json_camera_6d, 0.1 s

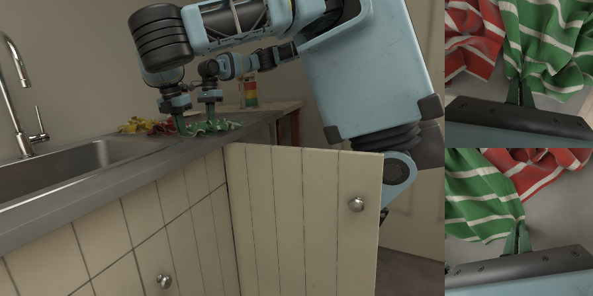R -50 -121 987, 4 98 17, -71 -10 70, 5. L -138 -55 790, 19 91 37, 81 7 -58, 5. Base. Camera 1064, -12 -96 -26
{"right": {"position": [-0.050, -0.121, 0.987], "rotation": [-0.702, 0.148, -0.697, -0.712, -0.098, 0.696], "gripper": 0.005}, "left": {"position": [-0.138, -0.055, 0.790], "rotation": [0.552, -0.409, 0.726, 0.812, 0.066, -0.580], "gripper": 0.005}, "base": [0.000, 0.000, 0.000]}

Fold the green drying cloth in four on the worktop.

{"right": {"position": [-0.049, -0.121, 0.988], "rotation": [-0.704, 0.151, -0.694, -0.709, -0.094, 0.699], "gripper": 0.006}, "left": {"position": [-0.138, -0.055, 0.789], "rotation": [0.552, -0.410, 0.726, 0.811, 0.062, -0.582], "gripper": 0.007}, "base": [0.000, 0.000, 0.000]}
